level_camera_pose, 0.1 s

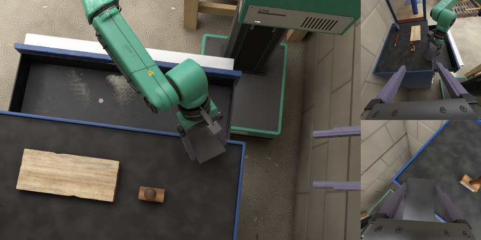R 67 933 122, 23 85 -47, -90 0 -44, 71. L 255 710 71, -76 64 3, 8 4 100, 80. Camera 1955, 0 98 20, 100 0 0
R517733280523585453410500456071 L564677268424564503508504600080

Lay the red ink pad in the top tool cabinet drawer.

R515733290534586461424500435061
